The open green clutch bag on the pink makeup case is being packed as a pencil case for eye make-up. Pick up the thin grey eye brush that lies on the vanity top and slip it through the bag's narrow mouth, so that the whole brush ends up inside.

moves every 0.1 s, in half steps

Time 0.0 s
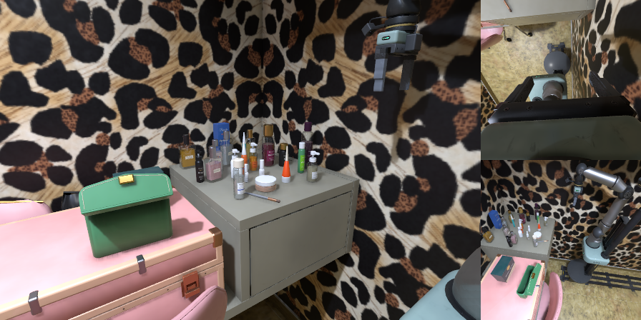C517 R596509420500600500584500555110e633471340

hold
B505500500
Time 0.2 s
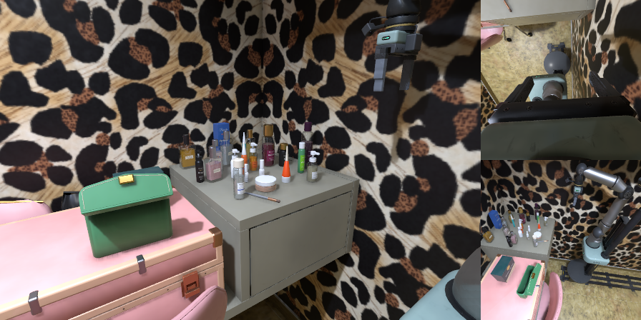C517 R596509420500600500584500555110e633471340

B519500500
B534500500
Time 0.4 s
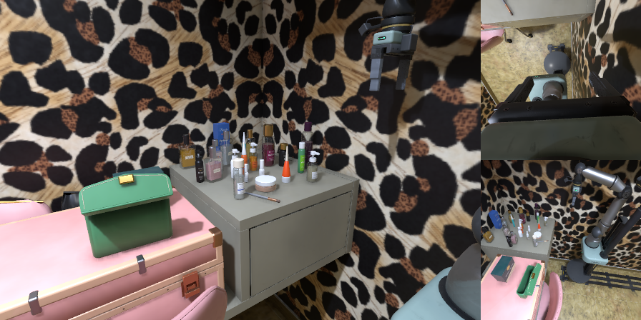C517 R593509424500600500584500555110e631471343

B542500500
B541500499
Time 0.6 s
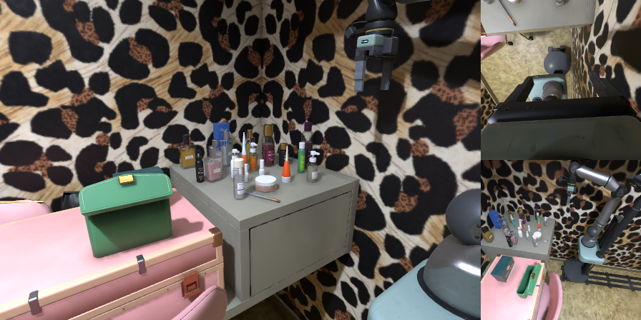C517 R588509433500600500584500555110e626471350

B531499499
B514499500
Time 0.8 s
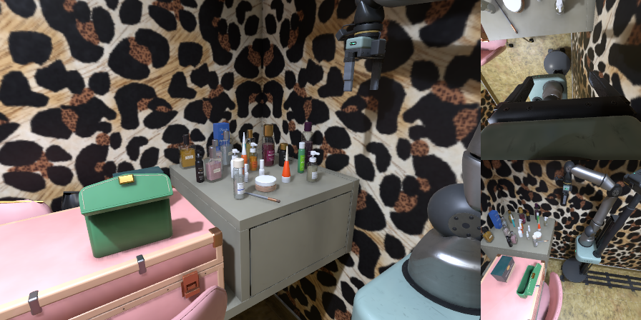C517 R585509438500600500584500555110e622471357

hold
hold
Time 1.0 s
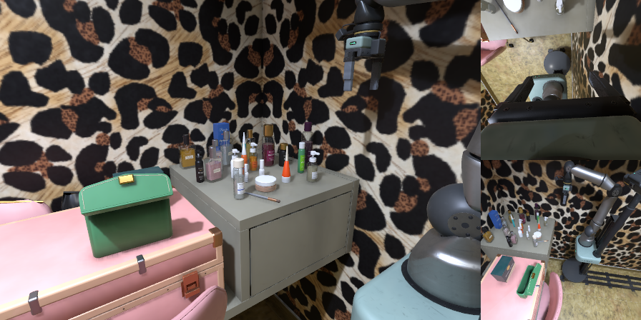C517 R585509437500600500584500555110e622471358

hold
hold
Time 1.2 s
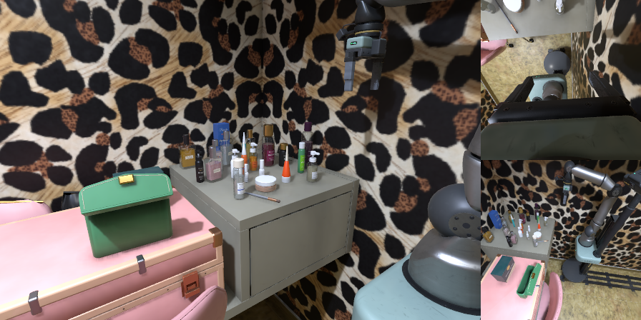C517 R585509437500600500584500555110e622471357

hold
hold
hold
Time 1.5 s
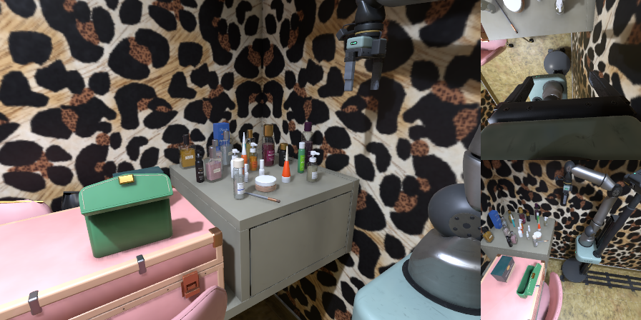C517 R585509437500600500584500555110e622471357

hold
R494506500
R486514498500498500493
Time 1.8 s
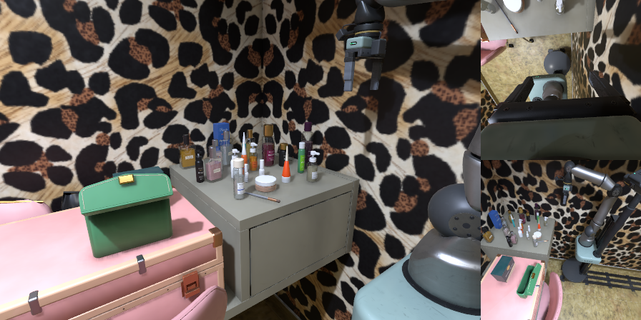C517 R584509437500600500584500555110e622471357

R473526497500494500500
R460538498500492500491
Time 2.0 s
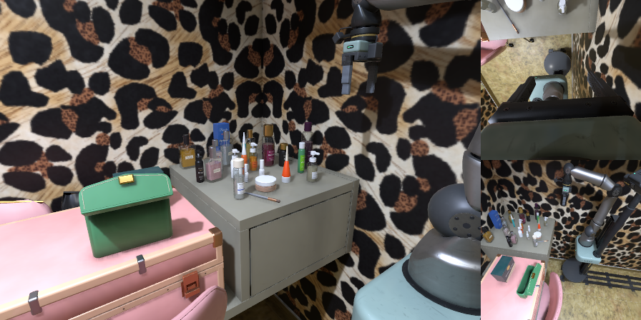C517 R583511437500600500583500556103e622470358

R447550497500492500500
R434562496500490500490
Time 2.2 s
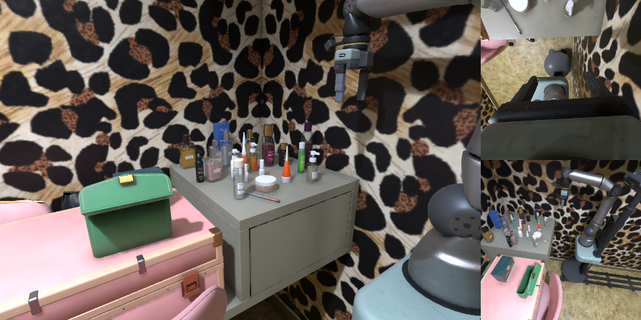C517 R576518437500600500581500559094e620470359

R427570493500488500500
R424572494500486500490
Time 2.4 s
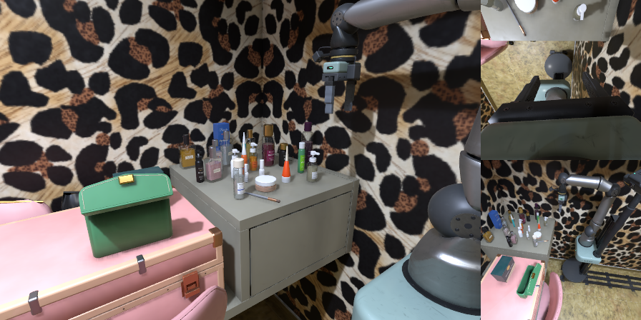C517 R568525436501600500578500563084e617470361

R424572494500486500500
R422574494499486502490
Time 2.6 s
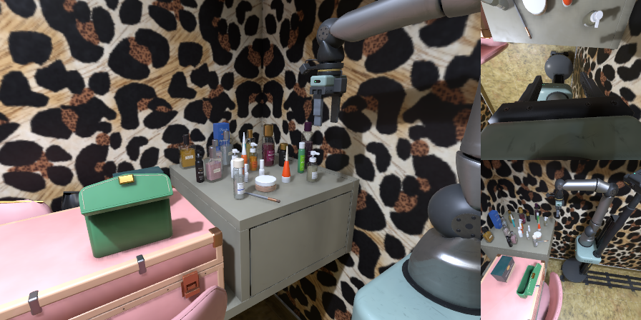C517 R559534435501600500574499567074e613469363

R422574495501488503500
R424574496502488501490
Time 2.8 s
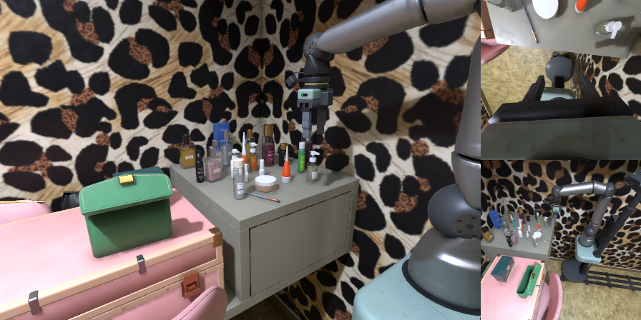C517 R550542435500600500571500571064e608469366

R422574494500486500500
R424574494499486502489
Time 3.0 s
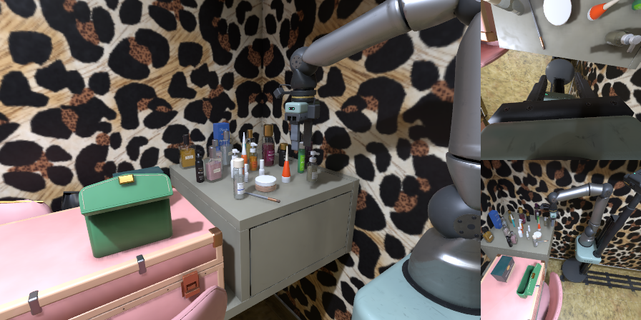C517 R542550434501600500567500574054e601470370

R428578496501488503500
R434582496502490501497
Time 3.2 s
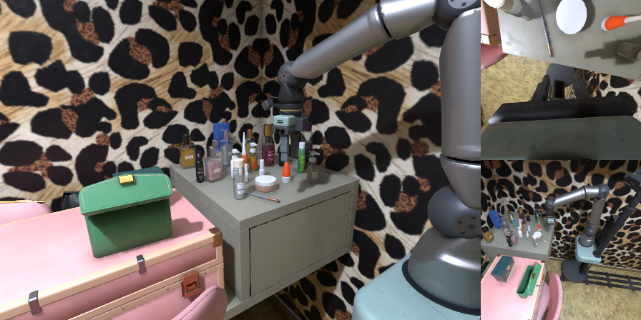C517 R533559433500600500563500577043e594471373

R450586496500492500500
R466586499499494502500
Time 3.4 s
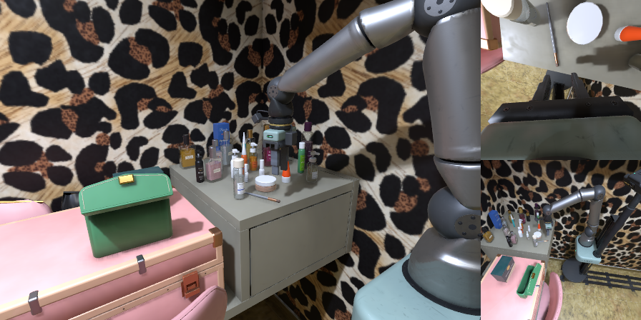C517 R527569433501600500561500579040e587473377

R481574499501496503500
R492560499
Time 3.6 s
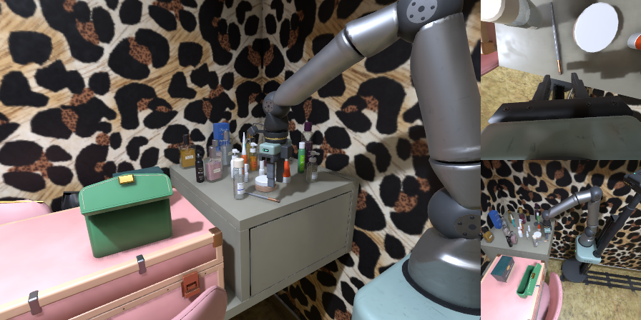C517 R525578432500600500560500580040e583474379

R497540501
R499524502500500500500
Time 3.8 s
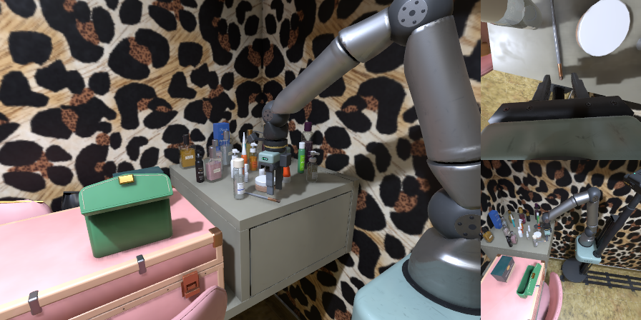C517 R525583432500600500559500580040e580475380

R500510500
hold
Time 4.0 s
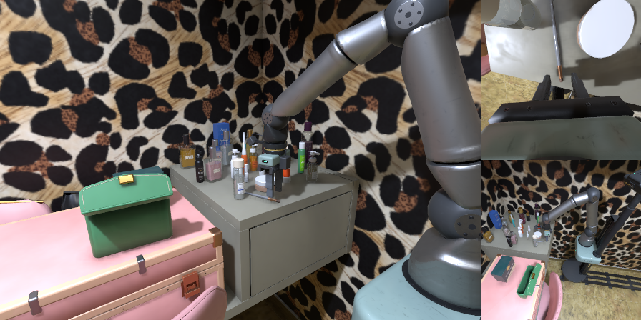C517 R525584432500600500559500580040e580475381

hold
hold
R500502500
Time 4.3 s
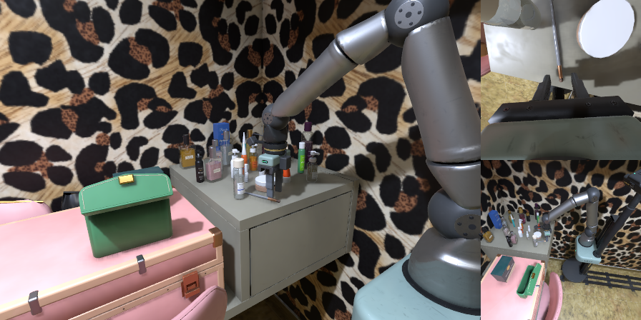C517 R525584432500600500559500580040e580475381

R500506500
R500508500
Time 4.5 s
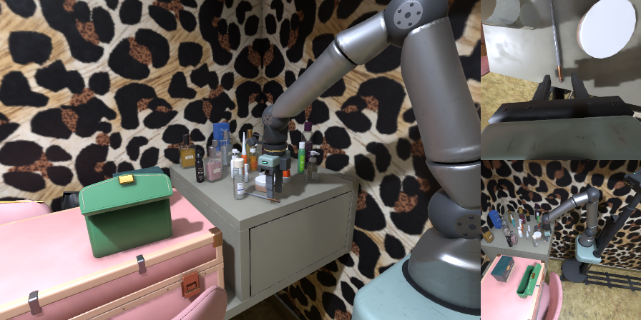C517 R525585432500600500559500580040e579476381

R500510500
R500510500
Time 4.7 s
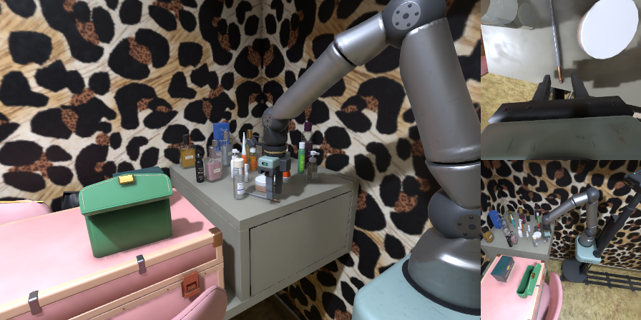C517 R525586432500600500559500580040e579476381

R498510499
R498510499
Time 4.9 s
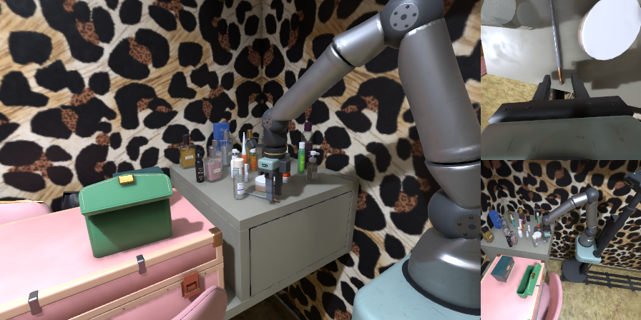C517 R524587432500600500559500580040e578476382

R500508500
R500508500
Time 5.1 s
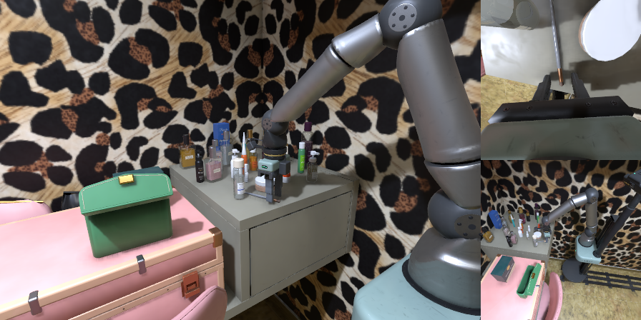C517 R524588432500600500559500580040e578476382

R500508500
R500506500
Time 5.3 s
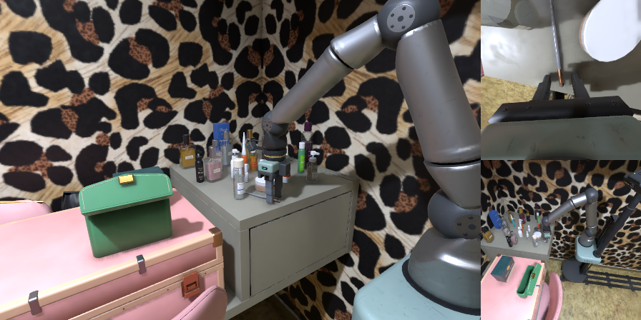C517 R524589432500600500559500580040e577476382

R500506500
R500506500
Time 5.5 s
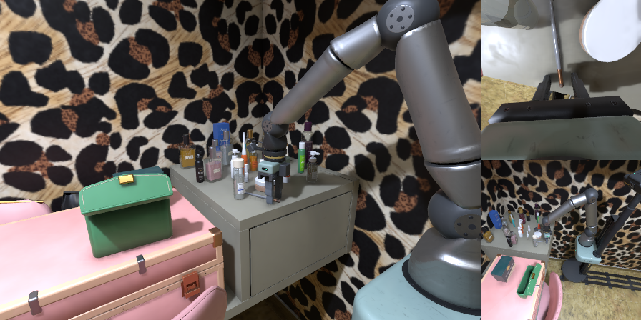C517 R524590432500600500559500580040e577477382

R499508502
R500508500
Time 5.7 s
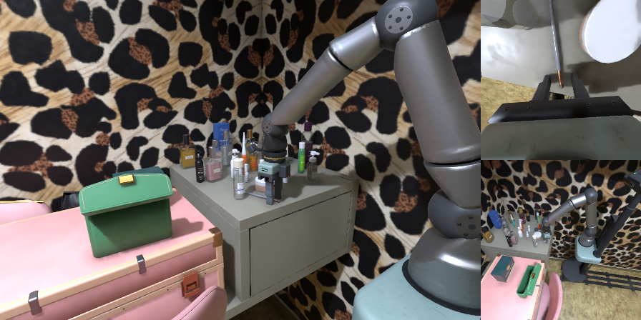C517 R524590432500600500559500580040e577477383

R500500500
hold
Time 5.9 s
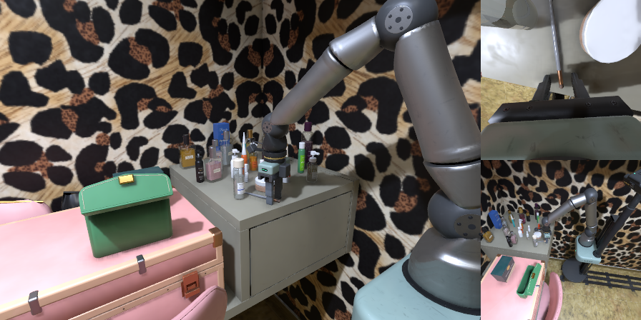C517 R524590432500600500559500580040e577477383

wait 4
R500500500500500500460
hold
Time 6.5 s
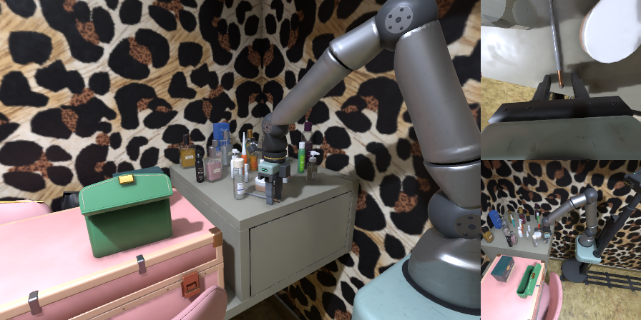C517 R524590432500600500559500580032e577477383

hold
hold
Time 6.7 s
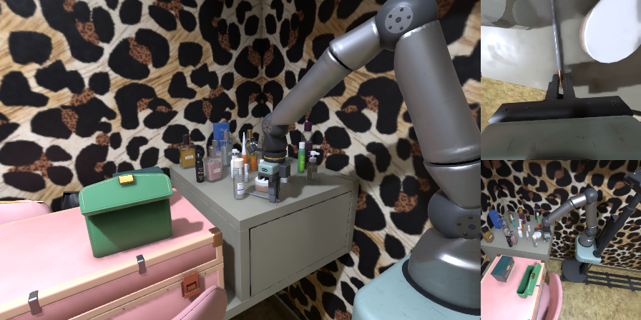C517 R524590432500600500559500580007e577477383

hold
hold
R500492500
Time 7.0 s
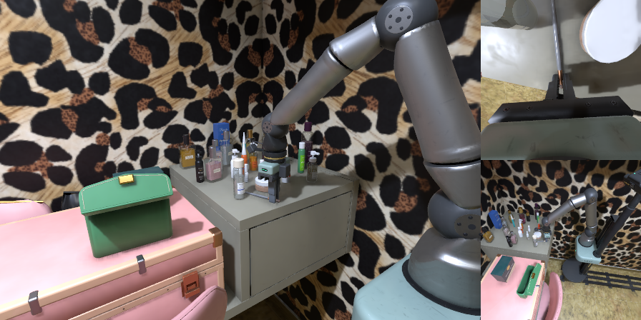C517 R524590432500600500559500580007e577477383

R500478500
R500460500
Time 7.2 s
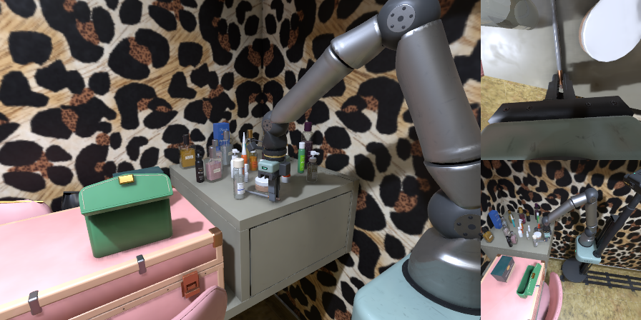C517 R524588433500600500559500580007e578476382

R498442499
R496420498500504500500
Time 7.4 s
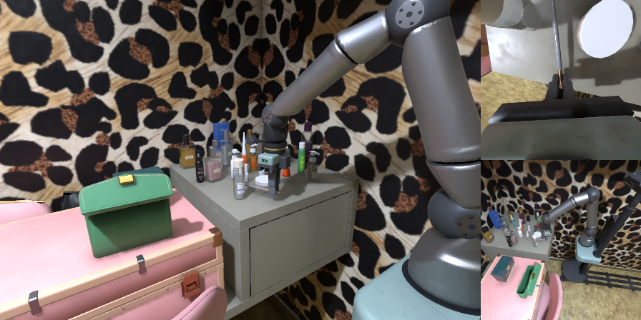C517 R524584432500600500559500580007e581475380

R491406496498510499500
R484400491497518497500
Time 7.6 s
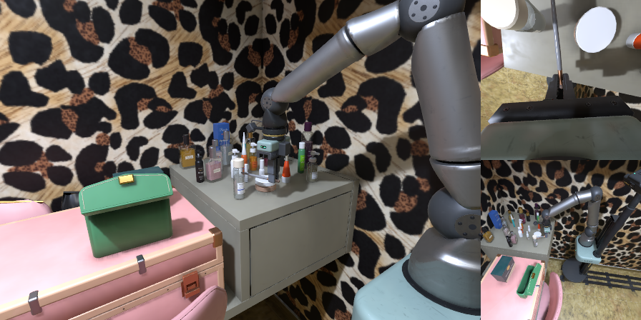C517 R523571432500600500562500578007e585473378

R475404487497524497500
R468424484497530497500
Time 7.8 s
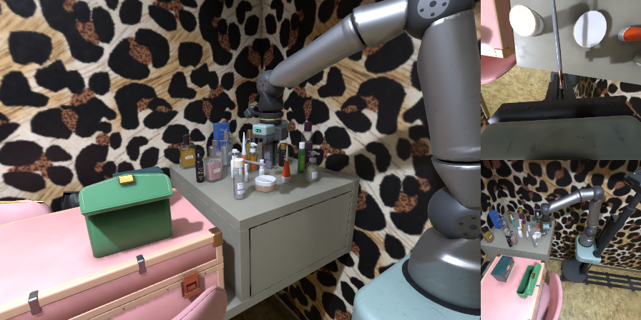C517 R522562431501600499567500574007e586473376

R466448483495536496500
R462468482495538496500
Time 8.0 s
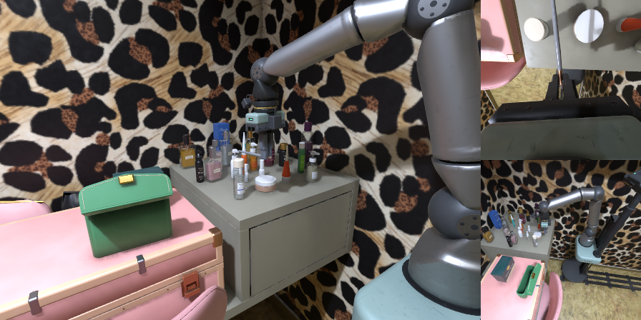C517 R517554429503600497579500562007e585473376

R462478482495536496500
R462486482495536496500
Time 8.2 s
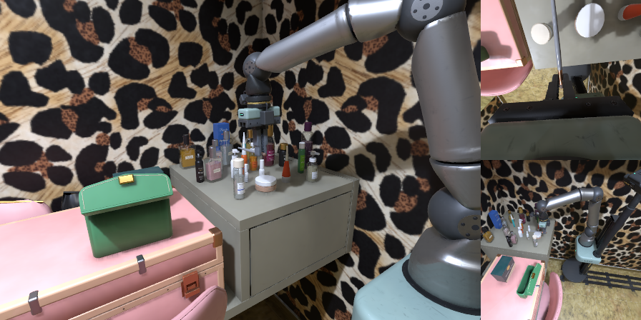C517 R513551427504600495587499550007e582474377

R464488483495538496500
R464488483496538498500
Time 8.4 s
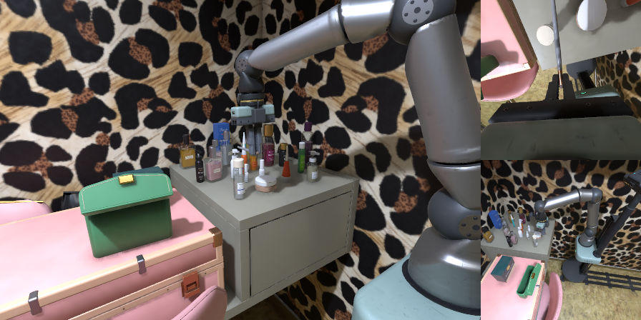C517 R509550425505600493593498536007e579475377

R462488482496536498500
R462488482494536498500
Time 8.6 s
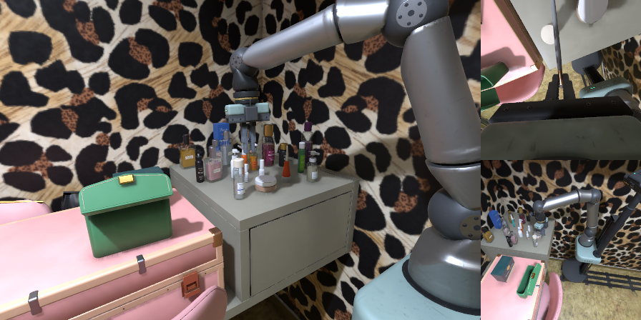C517 R506548423504600491596499526007e576476377

R464488483494536498500
R464486483496536498500
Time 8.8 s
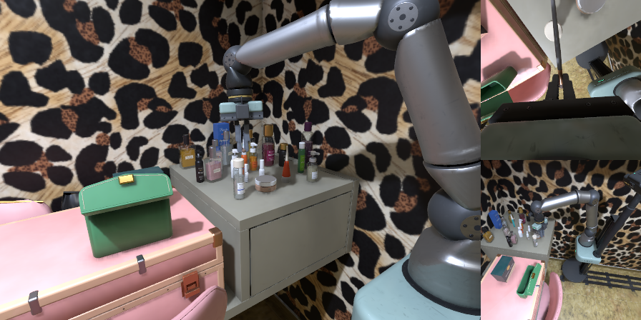C517 R500547420504599488600497509007e573477378

R462488482496538498500
R462488482494538498500
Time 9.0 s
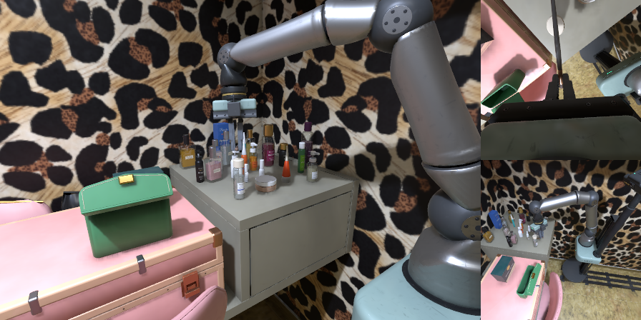C517 R496545418502599486600497494007e571478378

R462488482494536498500
R462486482496536500500
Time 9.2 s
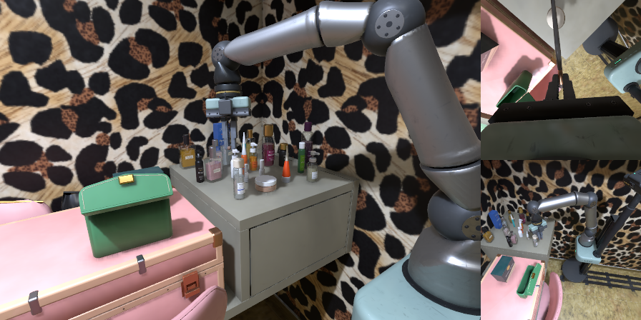C517 R492544416501599484598495480007e568479378

R462488482496536500500
R461486484496536500500
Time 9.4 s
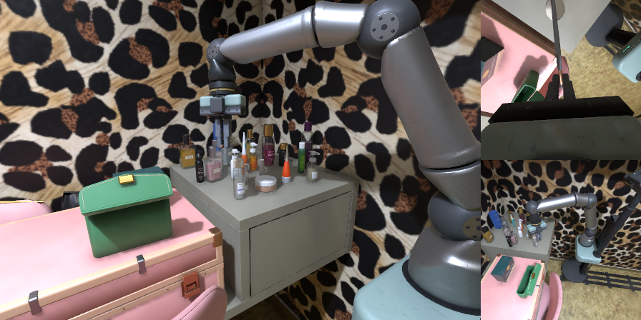C517 R488542414499598482594495466007e566480378

R459488483494538500500
R461488484495538502500
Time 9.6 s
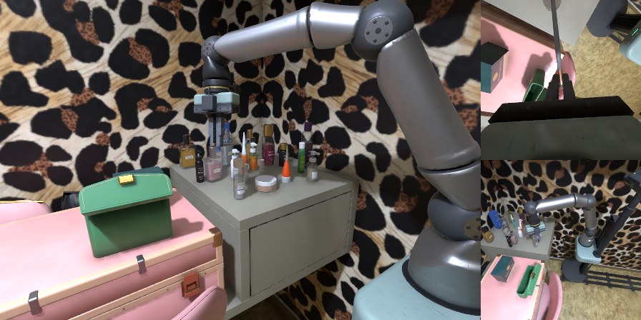C517 R483541412497598480588494453007e563482378

R461488484495536502500
R462486482495536502500
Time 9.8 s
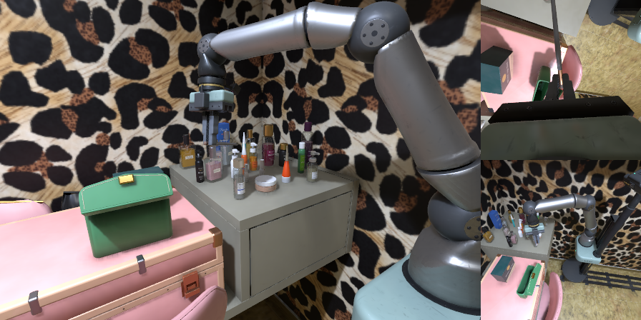C517 R479539410493598479580493441007e562483378

R461488484495536502500
R461486484495536502500
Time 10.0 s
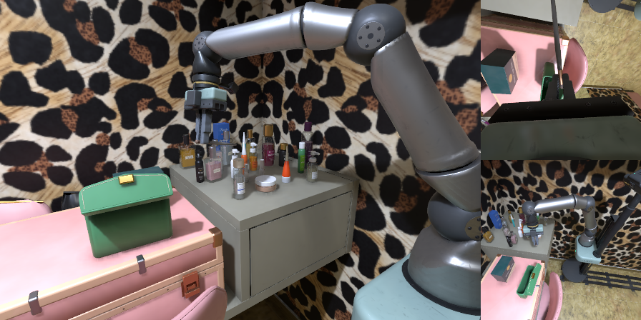C517 R476538409490597478574492433007e560483377

R463488485496534500500
R469492487496528500500
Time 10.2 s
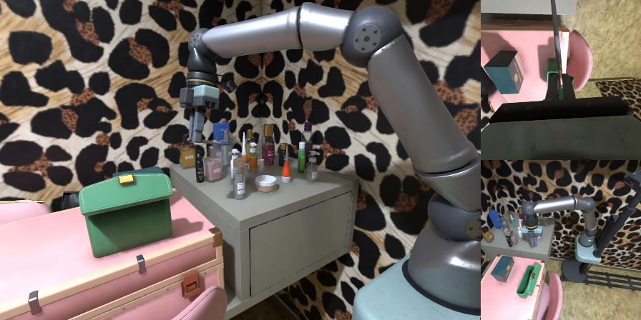C517 R470537406486597478561491421007e558484377

R476492490497522501500
R485494494497516501500
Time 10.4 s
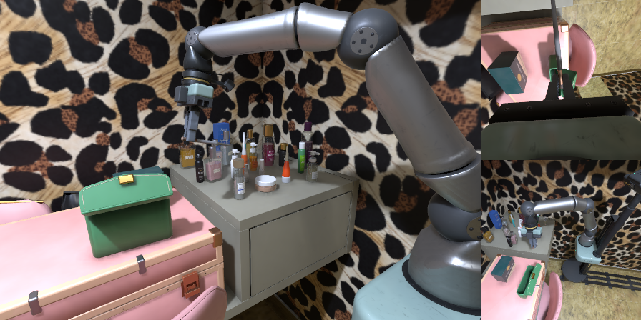C517 R468536405484596478554490416007e557485376

R491496496499510502500
hold
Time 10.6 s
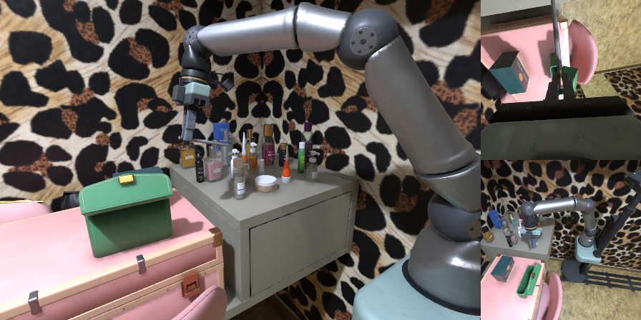C517 R467535405483596478550490414007e557485376

R498500499
hold
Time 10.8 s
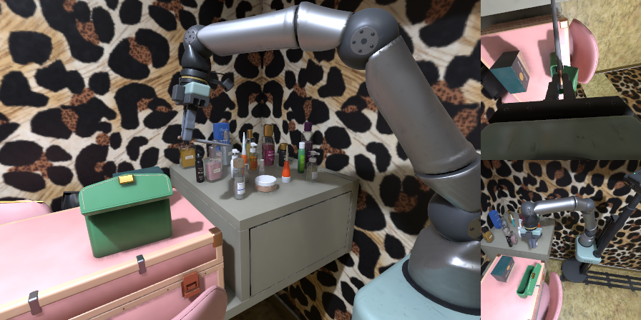C517 R466535405482596479550490414007e557485376

hold
R494500498497500501500
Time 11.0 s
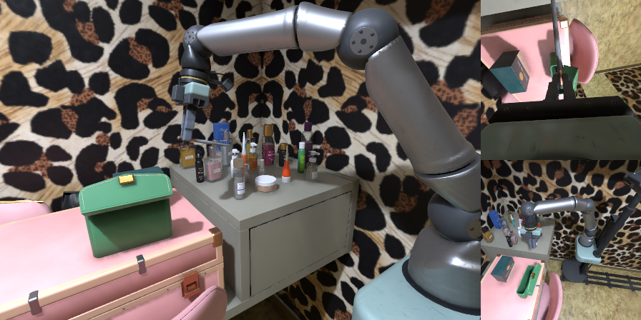C517 R466535405482596479550490414007e557485376

R487502495495498502500
R475504487493498506500
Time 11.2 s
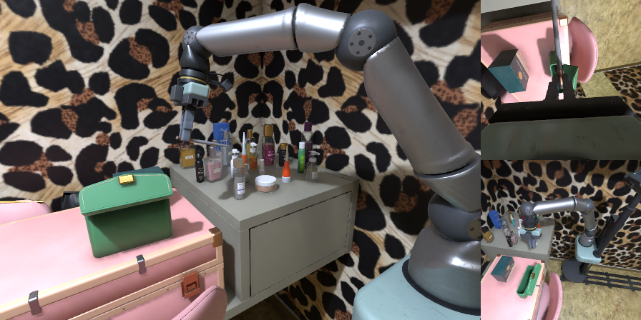C517 R465536404482596477551489415007e556486377

R461502479490498509500e478516501
R447504471485496511500
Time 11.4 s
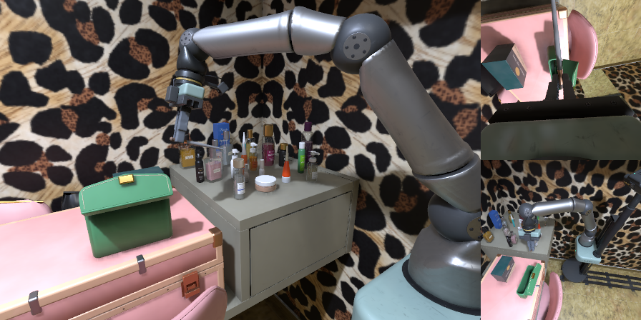C517 R461536402479594473552487415007e554488377

R435508464481494514500
R423506461477494519500
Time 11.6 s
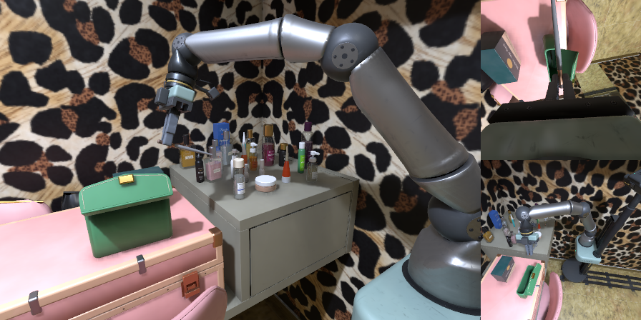C517 R454537398475591466555484418007e549491379

R415506456474492521500
R409508453474492521500
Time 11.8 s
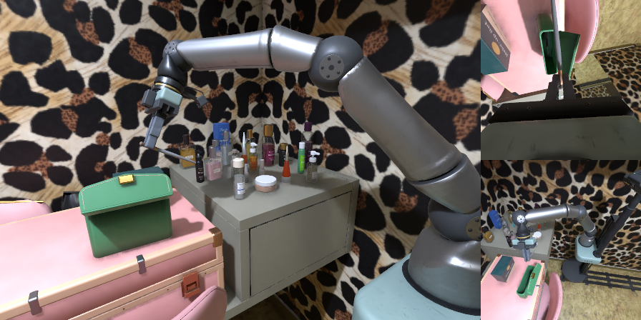C517 R444537393470585456558480421007e544496381

R411510454474492521500
R424518459474494521500
